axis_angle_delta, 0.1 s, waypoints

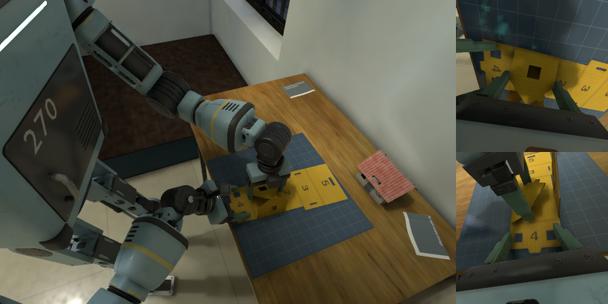R 418 -18 769, 74 25 -63, 32 -95 -1, 83. L 497 3 787, 3 -10 -99, 98 22 0, 87. Base. Camera 363 -324 1416, 4 61 -79, 100 -6 1

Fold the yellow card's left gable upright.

right position: 0.0 -0.2 -0.6; rotation: -0.50 0.86 -0.11 1.1; gripper: 8.3
left position: 0.2 -0.3 -1.9; rotation: -0.97 -0.20 0.16 0.7; gripper: 8.4
base: 0.0 0.0 0.0
